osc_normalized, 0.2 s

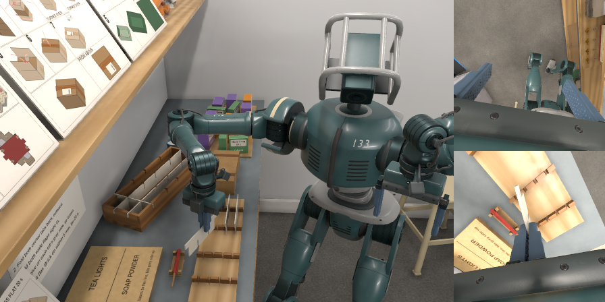R 419 -254 157, 1 -2 -100, -9 100 -2, 2. L 340 241 343, 0 0 -100, 0 -100 0, 110. Base. Camera 1158 356 943, -71 -50 -49, -57 82 -3

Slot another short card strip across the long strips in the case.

[0.122, -0.205, 0.066, -0.010, -0.021, -0.356, 1.00, 0.000, 0.000, 0.000, 0.000, 0.000, 0.000, -1.00, 0.000, 0.000, 0.000]
